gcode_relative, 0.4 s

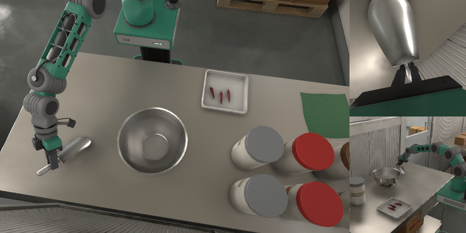R 825 -183 51, 60 -8 -80, 50 81 29, 18. Camera 884 292 836, -38 -5 -92, -15 99 1

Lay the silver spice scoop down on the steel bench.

G91 G1 X4.3 Y-2.3 Z-21.0 A2.2 B3.4 C-0.8 S0.9
